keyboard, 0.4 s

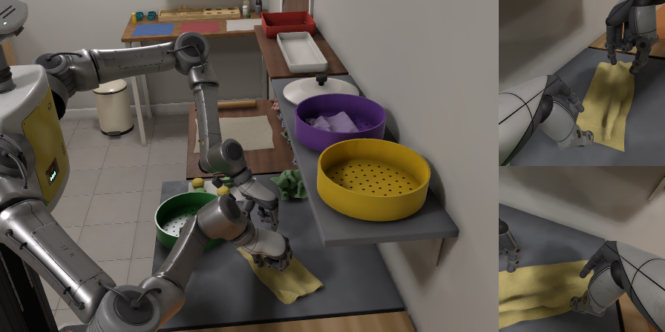R 35 852 890, 3 97 25, 99 0 -12, 24, tips 14 23 134, 16 79 136, 7 47 80, -11 43 72. L 8 868 1034, -6 98 -17, -96 -1 28, 24, tips 14 -23 134, 17 -79 135, 6 -47 80, -11 -43 72. Base. Camera 919, -1 54 84, 100 3 0

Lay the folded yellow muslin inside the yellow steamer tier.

R> a8 f1 w21 i3 e11 l2 x1 L> d9 f2 w2 k2 e10 j1 x1
